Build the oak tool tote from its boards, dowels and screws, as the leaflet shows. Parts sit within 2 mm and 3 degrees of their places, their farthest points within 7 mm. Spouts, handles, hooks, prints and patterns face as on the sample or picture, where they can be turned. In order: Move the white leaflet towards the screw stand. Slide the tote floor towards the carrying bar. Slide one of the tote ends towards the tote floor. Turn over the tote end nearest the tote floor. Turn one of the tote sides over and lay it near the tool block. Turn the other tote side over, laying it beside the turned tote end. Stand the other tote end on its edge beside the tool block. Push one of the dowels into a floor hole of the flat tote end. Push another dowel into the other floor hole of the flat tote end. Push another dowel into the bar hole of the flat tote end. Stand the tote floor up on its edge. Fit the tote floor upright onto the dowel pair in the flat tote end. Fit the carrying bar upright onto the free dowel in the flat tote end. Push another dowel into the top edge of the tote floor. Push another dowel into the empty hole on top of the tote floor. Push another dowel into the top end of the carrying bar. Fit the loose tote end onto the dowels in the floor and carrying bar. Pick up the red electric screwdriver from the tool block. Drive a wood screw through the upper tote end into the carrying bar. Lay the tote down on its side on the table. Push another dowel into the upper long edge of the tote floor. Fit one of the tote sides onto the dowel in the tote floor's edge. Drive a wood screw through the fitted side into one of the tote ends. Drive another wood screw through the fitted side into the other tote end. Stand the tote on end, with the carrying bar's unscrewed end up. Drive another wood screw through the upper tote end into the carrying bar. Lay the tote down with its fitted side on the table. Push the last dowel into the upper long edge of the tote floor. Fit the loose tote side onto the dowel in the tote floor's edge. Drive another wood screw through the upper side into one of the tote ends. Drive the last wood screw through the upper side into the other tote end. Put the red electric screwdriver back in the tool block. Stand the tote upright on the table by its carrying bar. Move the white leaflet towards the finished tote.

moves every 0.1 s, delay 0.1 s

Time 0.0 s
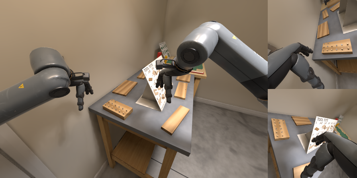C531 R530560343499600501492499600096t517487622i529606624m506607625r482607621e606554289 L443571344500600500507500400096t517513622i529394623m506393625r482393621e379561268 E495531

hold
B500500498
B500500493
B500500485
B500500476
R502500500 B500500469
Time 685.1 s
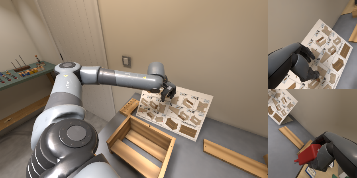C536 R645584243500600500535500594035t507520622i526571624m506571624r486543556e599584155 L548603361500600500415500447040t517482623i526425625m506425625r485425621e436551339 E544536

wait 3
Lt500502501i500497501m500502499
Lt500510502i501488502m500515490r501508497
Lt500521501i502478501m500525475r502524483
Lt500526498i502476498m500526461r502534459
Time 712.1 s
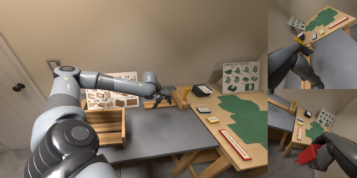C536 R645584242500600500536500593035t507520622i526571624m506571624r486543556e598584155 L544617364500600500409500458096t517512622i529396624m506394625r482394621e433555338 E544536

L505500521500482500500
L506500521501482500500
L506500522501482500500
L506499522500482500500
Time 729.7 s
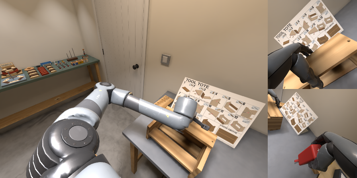C536 R645584242500600500536500593035t507520622i526571624m506571624r486543556e598584155 L570623333499600501426500433095t516509623i529398625m506397624r482396621e464576342 E544536

hold
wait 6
R499487500 L500485500
R499474499 L500470500
R499463499 L500465500
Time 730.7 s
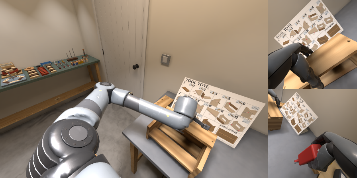C536 R645583242499600500535500594035t507520622i526571624m506571624r486543556e599584155 L570621333499600501426500433096t516511622i529396624m506396624r482395621e464575343 E544536

R499460499 L500471499
R500465500 L500483499
R499474500
R499486500 L499500500
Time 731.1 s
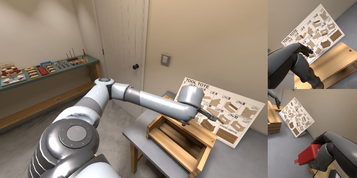C536 R645568242500600500535500594035t507520622i526571624m506571624r486543556e604575158 L570609333500600501426500433096t516511622i529396624m506396624r482395621e465571344 E544536

R500494500
hold
hold
hold
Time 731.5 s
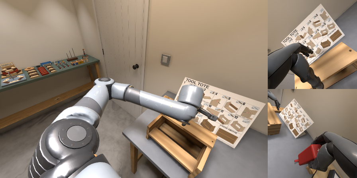C536 R645564242500600500535500594035t507520622i526571624m506571624r486543556e604573159 L570609333499600501426500433096t516511622i529396624m506396624r482395621e465571344 E544536

B500500505
B500500514
B500500527
R498498502 L498500502 B500500538
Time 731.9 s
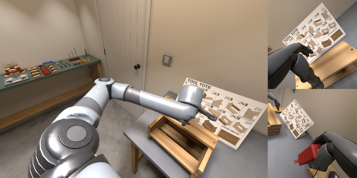C536 R645564242499600500535500593035t507520622i526571624m506571624r486543556e604573158 L570609333499600501426500433096t516511622i529396624m506396624r482395621e466571344 E544536

B500500548
B500500555
B500500562
R499499500 B500500568
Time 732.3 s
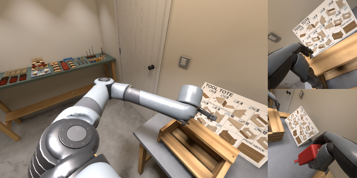C536 R645564242500600500535500593035t507520622i526571624m506571624r486543556e603573156 L570609333499600501426500433096t516511622i529396624m506396624r482395621e468571344 E544536

B500500574
R499498501 L498500500 B500500578
L498500501 B500500581
R498498501 B500500583
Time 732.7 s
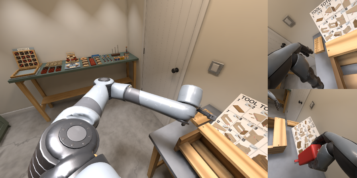C536 R645564242499600500535500594035t507520622i526571624m506571624r486543556e602573155 L570610333499600501426500433096t516511622i529396624m506396624r482395621e468571345 E544536

B500500582
B500500580
L499499499 B500500576
B500500572
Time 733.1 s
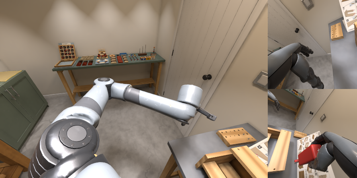C536 R644564242499600500535500593035t507520622i526571624m506571624r486543556e603573155 L570610333499600501426500433096t516511622i529396624m506396624r482395621e468571344 E544536

B500500566
B500500559
B500500551
R500499498 L500499499 B500500541
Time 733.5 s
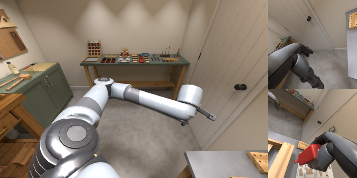C536 R644564242500600500535500594035t507520622i526571624m506571624r486543556e603573156 L570609333499600501426500433096t516511622i529396624m506396624r482395621e467571344 E544536

B500500531
L501499498 B500500521
R500499498 B500500511
R500499498 L501500499
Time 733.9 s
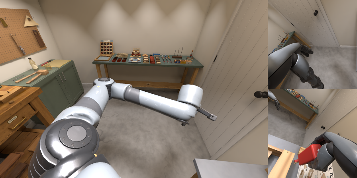C536 R645564242500600500535500593035t507520622i526571624m506571624r486543556e604573158 L570609333500600501426500433096t516511622i529396624m506396624r482395621e465571344 E544536

hold
hold
hold
R499498500
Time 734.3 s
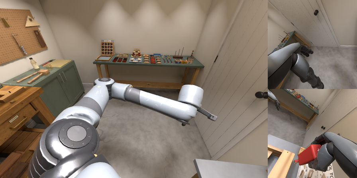C536 R645564242500600500535500593035t507520622i526571624m506571624r486543556e604573159 L570609333499600501426500433096t516511622i529396624m506396624r482395621e465571344 E544536

hold
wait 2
E492500
E471499
E441498
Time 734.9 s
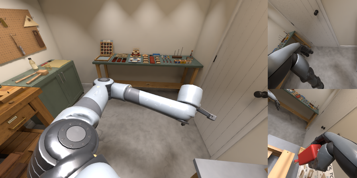C536 R644564244500600500534500594035t507520622i526571624m506571624r486543556e605573160 L568609334499600501427500432096t516511622i529396624m506396624r482395621e463571343 E543536

E408497
E379497
E358496
E347496
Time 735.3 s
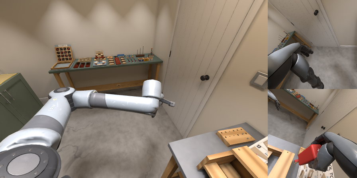C536 R627565299500600500495500600035t507520622i526571624m506571624r486543556e623574207 L522610353499600501459500409096t516511622i529396624m506396624r482395621e421571321 E520536

E346496
E356496
E377497
E406497
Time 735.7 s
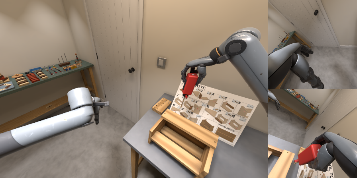C535 R558565362500600500436500577035t507520622i526571624m506571624r486543556e610574286 L442610342499600500522500402096t516511622i529396624m506396624r482395621e380571256 E483535

E441498
hold
hold
hold
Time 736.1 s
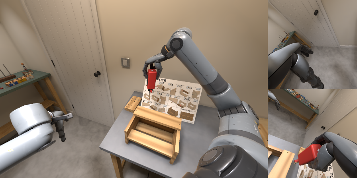C534 R521565373500600500418500558035t507520622i526571624m506571624r486543556e591574313 L414610324499600500546500411096t516511622i529396624m506396624r482395621e377572224 E468534

hold
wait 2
R495507512500502500500
R490516525500504500500
R486523537500506500500
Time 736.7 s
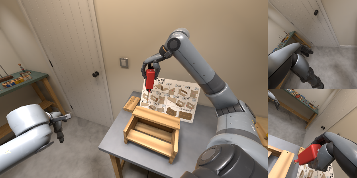C534 R519566375500600500419500558035t507520622i526571624m506571624r486543556e590574315 L413610323499600500547500412096t516511622i529396624m506396624r482395621e377572224 E468534

R484526543500507500500
R483528545500507500500
R483528545501507500500
R484528544501507501500
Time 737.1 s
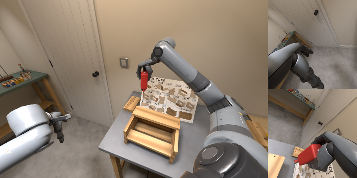C534 R513577392500600498424501565035t507520622i526571624m506571624r486543556e584573320 L413610323499600500547500412096t516511622i529396624m506396624r482395621e377572223 E468534

R483528545501508501500
R483528545501508500500
R483528545501507500500
R483527544501507500500
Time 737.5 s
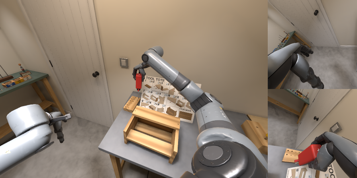C534 R506590411500600498432501573035t507520622i526571624m506571624r486543556e571576327 L413610323499600500547500412096t516511622i529396624m506396624r482395621e377572224 E468534

R483525542501507500500
R486521535501506500500
R490515525501504500500
R495507513
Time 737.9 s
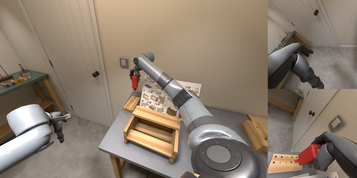C534 R499601429500600498439502579035t507520622i526571624m506571624r486543556e553575333 L413610323499600500547500412096t516511622i529396624m506396624r482395621e377572223 E468534

R498500504502501500500
hold
hold
R503504499
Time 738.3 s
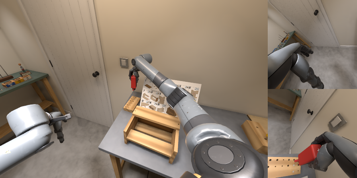C534 R498603433500600499441501580035t507520622i526571624m506571624r486543556e549574334 L413610323499600500547500412096t516511622i529396624m506396624r482395621e377572223 E468534

R504509500
R504509500
R502506499
R501505498
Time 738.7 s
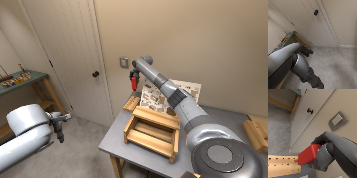C534 R499606433499600499441500581035t507520622i526571624m506571624r486543556e550575334 L413610323499600500547500412096t516511622i529396624m506396624r482395621e377572223 E468534

R500504499
R499503499
R500503499
R500503500
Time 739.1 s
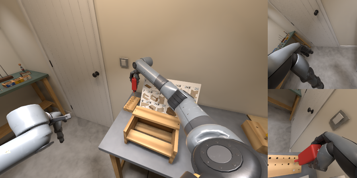C534 R499608433499600500441500581035t507520622i526571624m506571624r486543556e550576334 L413610323499600500547500412096t516511622i529396624m506396624r482395621e377572224 E468534

hold
hold
hold
hold
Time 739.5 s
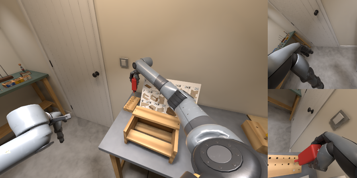C534 R499609433499600500441500581035t507520622i526571624m506571624r486543556e550576334 L413610323499600500547500412096t516511622i529396624m506396624r482395621e377572224 E468534

hold
hold
hold
R501498500
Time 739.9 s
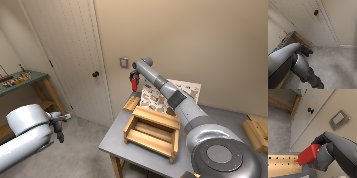C534 R499609433499600500441500581035t507520622i526571624m506571624r486543556e550576334 L413610323499600500547500412096t516511622i529396624m506396624r482395621e377572224 E468534

R501494500
R500488500
R500484499
R500483498
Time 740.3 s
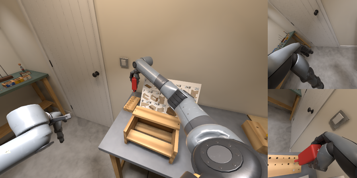C534 R499607433499600499441500581035t507520622i526571624m506571624r486543556e550576333 L413610323499600499547500412096t516511622i529396624m506396624r482395621e377572223 E468534

R500484498
R499484500
R499485500
R500490499
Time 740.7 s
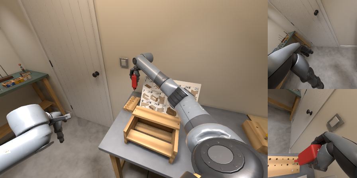C534 R499601433499600499441500581035t507520622i526571624m506571624r486543556e550573335 L413610323499600500547500412096t516511622i529396624m506396624r482395621e377572224 E468534

R500495499
hold
hold
R500486500
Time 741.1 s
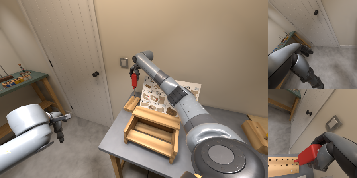C534 R499598433499600499441500581035t507520622i526571624m506571624r486543556e549572335 L413610323499600500547500412096t516511622i529396624m506396624r482395621e377572224 E468534

R500472499
R501460493501501502500
R502458484502502504500
R504466471504504507500
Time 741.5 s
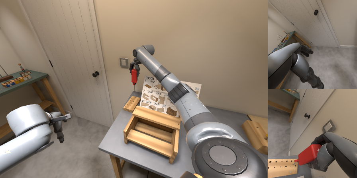C534 R499587431497600500442498581035t507520622i526571624m506571624r486543556e550569335 L414610323499600500547500412096t516511622i529396624m506396624r482395621e378572223 E468534

R505477460505505510500t511542486e550520482
R506484453506506512500
R505484450507506513500
R508486449506505511500
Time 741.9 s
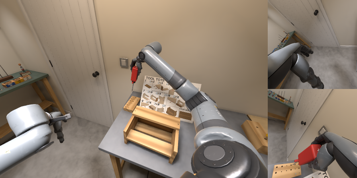C534 R501577415483598510450483585035t507519622i526571624m506571624r486543556e568576328 L413610323499600500547500412096t516511622i529396624m506396624r482395621e377572223 E468534

R513488450504504509500
R523492456502500504500
R533498464499497499500
R540503472496494494500
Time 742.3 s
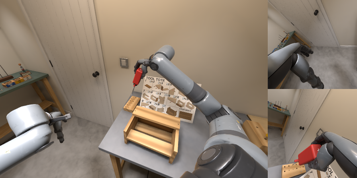C534 R508573395474595517454473585035t507519622i526571624m506571624r486543556e586583316 L413610323499600500547500412096t516511622i529396624m506396624r482395621e377572224 E468534

R544505477495492491500
R544505479495491490500
R544506479495491489500
R544506479495491489500
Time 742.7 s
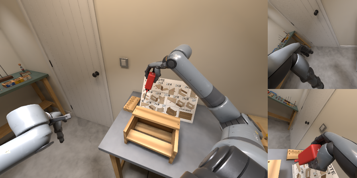C534 R526576385485599508443484580035t507519622i526571624m506571624r486543556e594584306 L413610323499600500547500412096t516511622i529396624m506396624r482395621e377572223 E468534

R543505479495491490500
R536505483495493492500
R528504487496495493500
R516502493497497496500
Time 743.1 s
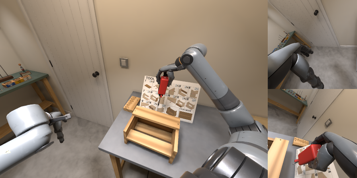C534 R543578377497600501433497574035t507519622i526571624m506571624r486543556e598585300 L413610323499600500547500412096t516511622i529396624m506396624r482395621e377572224 E468534

R505500497
hold
hold
hold
